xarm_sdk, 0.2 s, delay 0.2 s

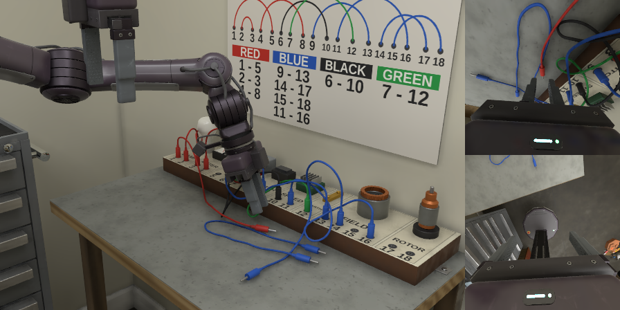R 304 -53 379, 0 0 -100, 0 -100 0, 110. L 647 102 62, 21 -27 -94, 81 58 1, 24. Base. Camera 106 -675 512, 49 80 -34, 85 -52 0
right.set_servo_cartesian([303.8, -52.6, 378.9, 180.0, 0.1, 0.0])
right.set_gripper_position(850)
left.set_servo_cartesian([647.1, 102.2, 61.6, 179.3, 19.9, 125.3])
left.set_gripper_position(186)
base.move(0.0, 0.0, 0.0)

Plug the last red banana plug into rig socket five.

right.set_servo_cartesian([303.6, -52.7, 378.9, 180.1, 0.1, 0.0])
left.set_servo_cartesian([646.7, 102.3, 54.2, 180.1, 19.6, 126.5])
